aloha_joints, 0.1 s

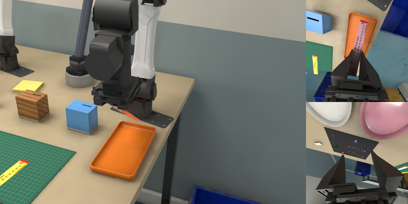R joints 7 -15 122 48 94 -28, 335 -300 113, 44 -2 -90, -50 82 -27, 75. L joints -15 -8 112 79 90 -1, 231 349 125, -5 -1 -100, -24 97 1, 25. Camera 768 696 503, -78 -39 -49, -48 87 6
[-0.264, -0.146, 1.956, 1.382, 1.579, -0.024, 0.33, 0.125, -0.266, 2.124, 0.834, 1.649, -0.493, 1.00]

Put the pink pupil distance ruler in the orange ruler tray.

[-0.274, -0.147, 1.959, 1.373, 1.579, -0.034, 0.31, 0.125, -0.266, 2.124, 0.834, 1.649, -0.493, 1.00]
